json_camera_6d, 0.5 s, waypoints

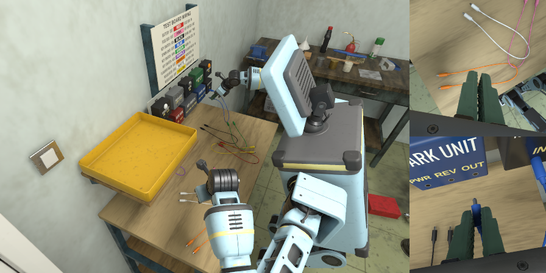R 51 -247 1502, -56 40 72, 44 -60 67, 11. L 11 205 831, -18 40 90, 92 -25 30, 4. Base. Camera 981, 1 -75 -66
{"right": {"position": [0.051, -0.247, 1.502], "rotation": [-0.701, -0.696, -0.159, 0.439, -0.596, 0.672], "gripper": 0.011}, "left": {"position": [0.011, 0.205, 0.831], "rotation": [-0.347, -0.880, 0.323, 0.921, -0.254, 0.296], "gripper": 0.004}, "base": [0.000, 0.000, 0.000]}

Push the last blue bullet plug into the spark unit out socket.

{"right": {"position": [0.028, -0.262, 1.516], "rotation": [-0.700, -0.696, -0.159, 0.439, -0.596, 0.672], "gripper": 0.000}, "left": {"position": [0.011, 0.205, 0.831], "rotation": [-0.347, -0.880, 0.323, 0.921, -0.254, 0.296], "gripper": 0.007}, "base": [0.000, 0.000, 0.000]}
